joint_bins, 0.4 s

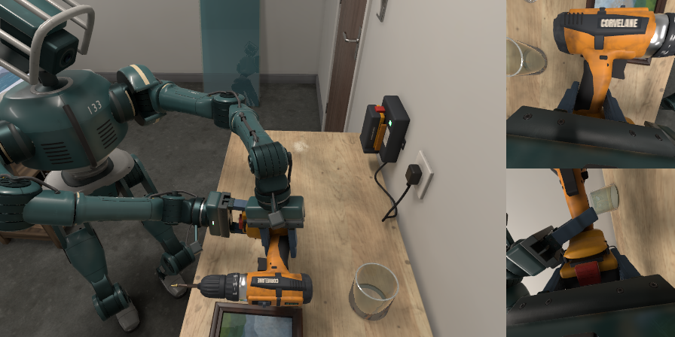R joints 98 -7 -120 75 -14 -40 44, 596 223 135, 74 67 -4, -7 2 -100, 72. L joints 94 23 -80 49 83 -84 154, 676 206 121, 28 -8 -96, -75 -64 -17, 42. Torso joints 324. Camera 962 -82 695, -60 47 -65, 64 77 -3

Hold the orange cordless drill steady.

128 128 128 128 130 126 127 199 128 129 128 130 128 129 127 76 128
